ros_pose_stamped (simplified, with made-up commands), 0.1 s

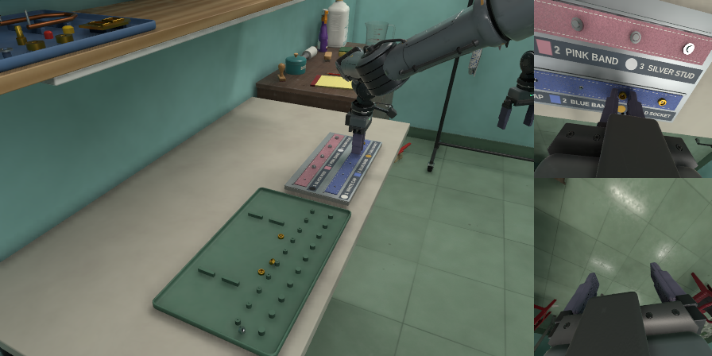R 527 -268 76, 0 0 -100, 0 -100 0, 94. L 550 293 38, 0 0 -100, 77 -64 0, 19. Base. Camera -502 835 627, 83 -19 -52, -23 -97 -1
right_pose: {position: {x: 0.5267, y: -0.2684, z: 0.0759}, orientation: {x: 1.000, y: 0.000, z: 0.000, w: 0.000}}
right_gripper: {position: 0.0940}
left_pose: {position: {x: 0.5500, y: 0.2929, z: 0.0379}, orientation: {x: 0.905, y: 0.426, z: 0.002, w: 0.002}}
left_gripper: {position: 0.0194}
base: {forward: 0.0000, left: 0.0000, turn_left: 0.000}

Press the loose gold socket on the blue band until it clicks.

right_pose: {position: {x: 0.5268, y: -0.2682, z: 0.0759}, orientation: {x: 1.000, y: 0.000, z: 0.000, w: 0.000}}
left_pose: {position: {x: 0.5498, y: 0.2924, z: 0.0417}, orientation: {x: 0.904, y: 0.427, z: 0.002, w: 0.002}}
